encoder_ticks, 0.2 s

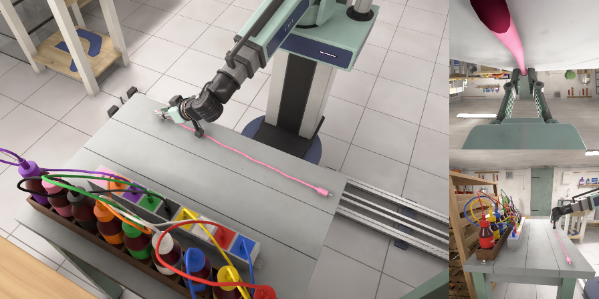R joints 11 69 31 31 -59 -72 -76, 517 -280 820, -4 -82 -57, 100 -6 1, 15. Torso joints 649. Base. Camera 1108 287 1666, -52 -29 -80, -48 88 -1
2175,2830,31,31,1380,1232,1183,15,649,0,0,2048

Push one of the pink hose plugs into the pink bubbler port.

2180,2876,26,26,1416,1218,1154,0,649,0,0,2048
